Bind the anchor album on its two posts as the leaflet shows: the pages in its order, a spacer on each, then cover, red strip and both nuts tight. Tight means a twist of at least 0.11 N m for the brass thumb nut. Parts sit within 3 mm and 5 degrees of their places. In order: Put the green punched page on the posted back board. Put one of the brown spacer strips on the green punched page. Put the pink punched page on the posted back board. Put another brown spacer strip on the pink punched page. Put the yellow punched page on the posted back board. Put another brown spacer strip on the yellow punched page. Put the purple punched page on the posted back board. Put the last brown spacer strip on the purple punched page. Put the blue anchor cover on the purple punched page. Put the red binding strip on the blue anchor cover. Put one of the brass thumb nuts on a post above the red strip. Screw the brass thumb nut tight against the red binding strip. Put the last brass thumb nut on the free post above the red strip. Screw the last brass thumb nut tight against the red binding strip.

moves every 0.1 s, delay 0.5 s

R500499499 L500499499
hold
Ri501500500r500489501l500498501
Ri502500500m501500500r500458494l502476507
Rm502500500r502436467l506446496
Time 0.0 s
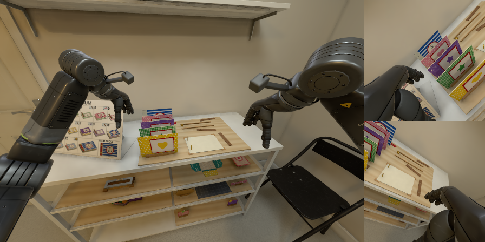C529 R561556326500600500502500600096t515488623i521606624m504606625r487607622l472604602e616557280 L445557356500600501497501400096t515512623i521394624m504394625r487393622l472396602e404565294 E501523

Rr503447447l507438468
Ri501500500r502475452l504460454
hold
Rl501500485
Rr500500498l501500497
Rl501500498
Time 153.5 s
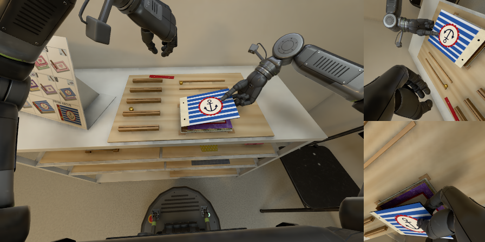C555 R542580327410524464526597501000t515539624i523550625m507551624r489543556l478542551e622547278 L486543341482582554402484493009t515465624i521441626m504441625r488440622l472438609e409537294 E497547

R499498498
hold
R499500498
R499503498
R500505498
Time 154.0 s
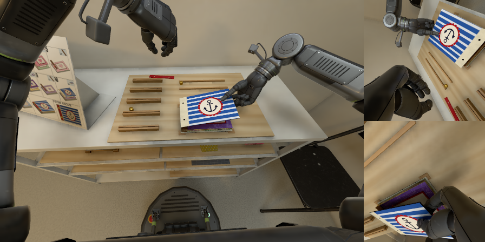C555 R542580327410524463526597501000t515539624i523550625m506551624r489543556l478542551e622547278 L486543341482582554402484493009t515465624i521441626m504441625r488440622l472438609e409537294 E497547

R500504499
R499504499
R498504499
R498503499
hold
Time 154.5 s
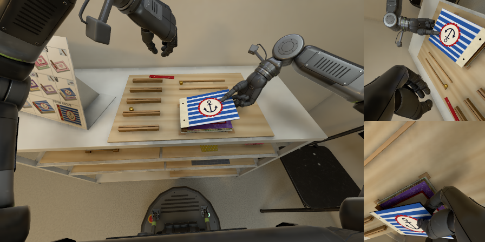C555 R542580326410524464526597501000t515539624i523550625m506551624r489543556l478542551e623548278 L486543341482582554402484493009t515465624i521441626m504441625r488440622l472438609e409537294 E497547

R499499499
hold
hold
R499498499499500498500
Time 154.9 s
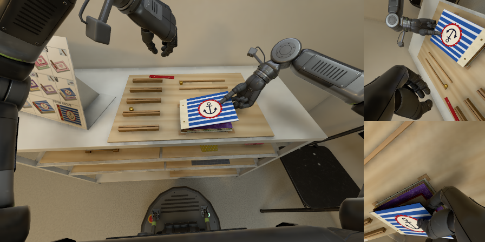C555 R542583326410524464526597501000t515539624i523550625m506551624r489543556l478542551e623549278 L486543341482582554402484493009t515465624i521441626m504441625r488440622l472438609e409537294 E497547

R499498500499500496500
R498498500499500496500
Rt504528487i496485493m499490495
R499499499t501510497i499495498m499496499
Rt500499500i499501500m500501500
Ri499502500
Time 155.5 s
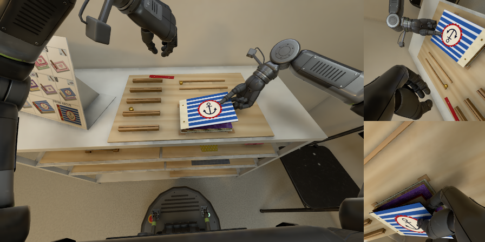C555 R542583326410525463526596501000t515539624i523550625m506551624r489543556l478542551e622549278 L486543341482582554402484493009t515465624i521441626m504441625r488440622l472438609e409537294 E497547

Rt500499499i499502499m500502499
Rt500498500i500502500m500502500
Rt500495500i500507500m500506500r500499501l500499501
Rt500494500i500509500m500507500r500500503
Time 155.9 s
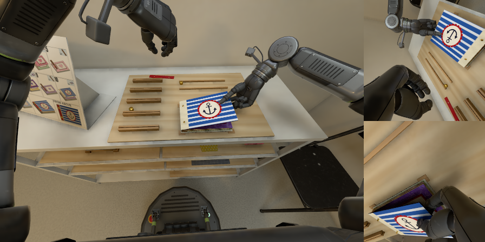C555 R542583326411528463530595500000t515539624i525550625m507551624r489543556l478542551e622548279 L486543341482582554402484493009t515465624i521441626m504441625r488440622l472438609e409537294 E497547

Rt500497501i500507500m500506501r500499504l500499504
Ri500503500r501497504l501497505
R500499499500500499500t500499500i500503500m500503500r500498506l501499506
R502499499501500494500m500503500
